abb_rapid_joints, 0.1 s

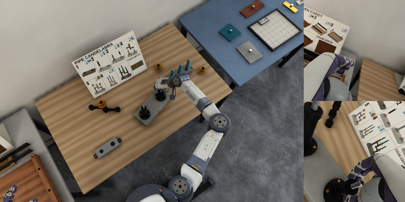R joints 74 73 -85 71 117 -53 -51, 570 -503 122, 0 0 -100, 80 60 -1, 28, tips 15 25 126, 25 68 126, 7 67 127, -10 40 66, -22 39 59. L joints -1 49 38 130 76 -76 66, 458 342 350, 39 -76 -52, -89 -45 0, 96, tips 15 12 123, 21 -106 124, 4 -106 125, -13 -107 122, -28 -104 102. Torso joints 729. Base. Camera 138 -144 1435, 30 -20 -93, -59 -81 -2
T_ROB_R: MoveAbsJ [73.9,73.3,-84.5,71.2,117.0,-52.5,-51.0], vmax, fine, tool0;
T_ROB_R: g_MoveTo 27.6;
T_ROB_R: Set_thumb [15.2,24.7,125.6];
T_ROB_R: Set_index [24.5,67.6,126.3];
T_ROB_R: Set_middle [6.7,67.1,126.6];
T_ROB_R: Set_ring [-9.5,40.4,66.4];
T_ROB_R: Set_little [-21.7,39.3,59.3];
T_ROB_L: MoveAbsJ [-0.6,48.9,38.4,130.4,76.1,-75.8,66.4], vmax, fine, tool0;
T_ROB_L: g_MoveTo 96.0;
T_ROB_L: Set_thumb [15.0,12.0,123.1];
T_ROB_L: Set_index [21.1,-105.7,124.2];
T_ROB_L: Set_middle [4.0,-106.2,125.3];
T_ROB_L: Set_ring [-12.6,-106.9,121.5];
T_ROB_L: Set_little [-28.1,-104.4,102.2];
Set_torso [728.6];
Set_base [0.0,0.0,0.0];

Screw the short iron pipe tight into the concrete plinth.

T_ROB_R: MoveAbsJ [69.2,70.9,-77.3,66.5,119.1,-59.2,-61.1], vmax, fine, tool0;
T_ROB_R: g_MoveTo 10.7;
T_ROB_R: Set_thumb [16.7,49.2,117.1];
T_ROB_R: Set_index [22.4,55.5,122.2];
T_ROB_R: Set_middle [5.6,55.9,121.5];
T_ROB_R: Set_ring [-9.5,40.4,63.8];
T_ROB_R: Set_little [-20.7,39.3,57.3];
T_ROB_L: MoveAbsJ [-0.7,48.8,38.6,130.5,76.2,-75.9,66.3], vmax, fine, tool0;
